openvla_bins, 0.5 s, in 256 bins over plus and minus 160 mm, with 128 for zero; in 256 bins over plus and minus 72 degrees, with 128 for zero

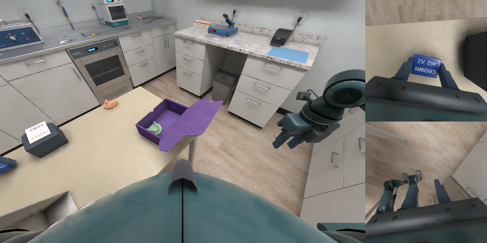R 332 74 404, 0 67 74, 100 0 0, 40. L -762 189 520, -14 46 87, 85 -39 35, 59. Base. Head 0 49. Camera 1344, 0 -66 -75

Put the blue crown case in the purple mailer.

128 128 128 128 128 128 92 152 63 86 128 137 138 103 128 128 128 128 128
